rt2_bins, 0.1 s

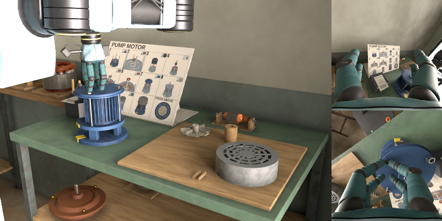R 351 -16 191, 0 0 -100, 50 87 0, 7, tips 19 -12 131, 19 11 131, -19 12 131, -19 -11 131. L 412 367 404, 80 -60 -7, -55 -77 31, 112, tips 19 66 131, 19 -66 131, -19 -66 131, -19 66 131. Base. Camera -441 -784 472, 80 51 -32, 54 -84 -1

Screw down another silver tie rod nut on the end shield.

0 128 127 128 128 128 123 255 128 133 128 128 124 128 128 124 128 128 132 128 128 128 128 128 128 128 0 128 128 128 128 128 128 128 128 128 128 128 128 128 128 128
